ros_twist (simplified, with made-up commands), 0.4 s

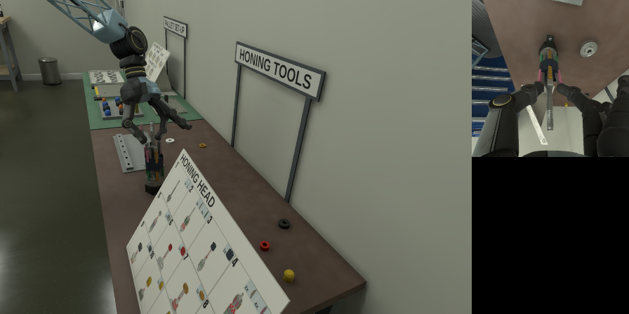R 636 -187 188, -19 -40 -90, 85 -52 5, 24, tips 0 -25 176, 30 122 159, 0 22 177, -30 116 164. Camera 15 -759 580, 80 36 -48, 45 -89 9

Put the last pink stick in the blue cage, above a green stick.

twist: {linear: {x: 0.022, y: 0.027, z: 0.046}, angular: {x: 0.02, y: -0.02, z: 0.08}}
gripper: {position: 0.024}
thumb: {thumb_x: 0.000, thumb_y: 0.000, thumb_z: 0.000}
index: {index_x: 0.000, index_y: 0.006, index_z: -0.005}
middle: {middle_x: 0.000, middle_y: -0.007, middle_z: 0.000}
ring: {ring_x: 0.000, ring_y: 0.010, ring_z: -0.008}
